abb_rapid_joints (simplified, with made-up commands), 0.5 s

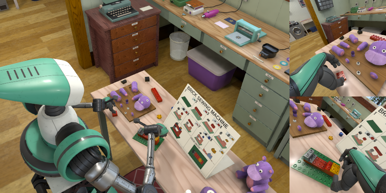R joints 33 36 -51 107 31 -63 35, 451 -58 56, -4 10 -99, 93 36 0, 29, tips 16 17 107, 16 78 108, 6 44 72, -10 41 63, -21 39 57. L joints -8 41 -25 130 -14 -91 114, 370 267 55, 39 -10 -92, -37 -93 -5, 39, tips 16 -22 124, 23 -76 125, 6 -77 125, -10 -41 65, -21 -39 58. Torso joints 307. Base. Camera -124 -786 1254, 41 59 -69, 82 -58 -1
T_ROB_R: MoveAbsJ [32.9,35.8,-51.2,107.1,31.0,-63.2,35.2], v10, fine, tool0;
T_ROB_R: g_MoveTo 28.8;
T_ROB_R: Set_thumb [16.1,16.9,106.9];
T_ROB_R: Set_index [16.4,77.6,107.7];
T_ROB_R: Set_middle [6.1,43.8,71.6];
T_ROB_R: Set_ring [-10.2,41.2,62.6];
T_ROB_R: Set_little [-21.5,39.5,56.6];
T_ROB_L: MoveAbsJ [-8.0,41.3,-24.9,129.6,-14.2,-91.1,114.1], v10, fine, tool0;
T_ROB_L: g_MoveTo 39.3;
T_ROB_L: Set_thumb [15.7,-22.2,123.8];
T_ROB_L: Set_index [23.5,-75.6,125.0];
T_ROB_L: Set_middle [5.8,-77.5,124.7];
T_ROB_L: Set_ring [-9.9,-40.6,64.9];
T_ROB_L: Set_little [-21.5,-39.1,58.5];
Set_torso [307.0];
Set_base [0.0,0.0,0.0];

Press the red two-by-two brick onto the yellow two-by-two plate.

T_ROB_R: MoveAbsJ [34.3,36.2,-50.0,109.5,32.8,-66.4,35.3], v50, fine, tool0;
T_ROB_R: g_MoveTo 28.5;
T_ROB_R: Set_thumb [15.4,16.5,106.9];
T_ROB_R: Set_index [16.4,76.6,107.7];
T_ROB_R: Set_middle [6.1,43.7,74.2];
T_ROB_R: Set_ring [-10.2,41.2,64.6];
T_ROB_R: Set_little [-21.6,39.5,59.3];
T_ROB_L: MoveAbsJ [-8.6,40.3,-26.0,127.1,-16.0,-89.1,115.6], v40, fine, tool0;
T_ROB_L: g_MoveTo 50.3;
T_ROB_L: Set_thumb [15.4,-13.8,124.1];
T_ROB_L: Set_index [23.5,-79.4,125.2];
T_ROB_L: Set_middle [6.8,-79.0,125.0];
T_ROB_L: Set_ring [-10.0,-40.9,65.9];
T_ROB_L: Set_little [-21.1,-39.1,60.0];
